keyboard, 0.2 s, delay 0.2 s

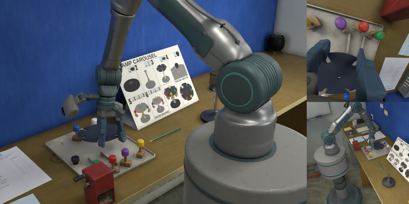R -191 666 1059, -11 97 -22, -80 -22 -55, 70. Base. Camera 755, -1 43 90, 100 1 0

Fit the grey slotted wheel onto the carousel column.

> d33 r16 w29 i1 e4 x9
